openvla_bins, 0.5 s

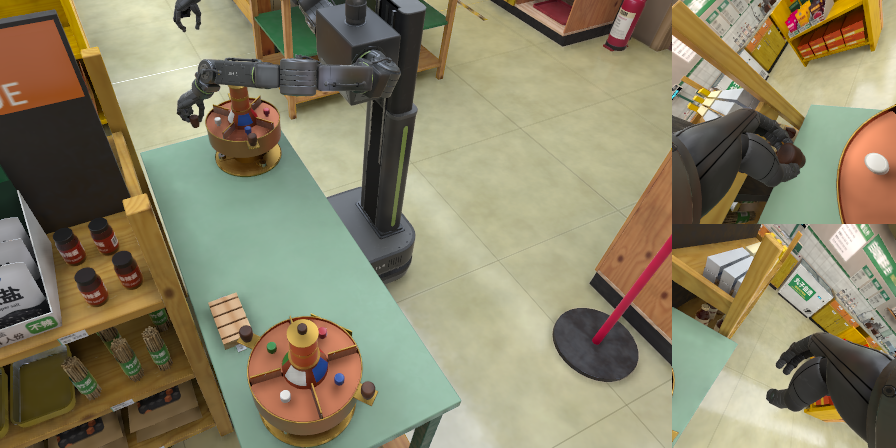R -472 -638 1636, -1 67 74, -97 17 -17, 28, tips 13 19 104, 20 60 105, 6 60 105, -8 34 55, -18 32 50. L -443 -330 1575, -1 68 73, 99 9 -6, 21, tips 12 -22 104, 20 -55 105, 5 -55 105, -8 -36 47, -18 -35 43. Base. Camera 1170, 1 -68 -74

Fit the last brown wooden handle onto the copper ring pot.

128 128 128 128 128 128 89 128 128 128 128 128 128 128 128 128 128 128 128 128 128 128 153 51 176 128 144 145 20 128 128 128 128 128 128 128 128 128 128 128 128 128 128 128 128 128 128
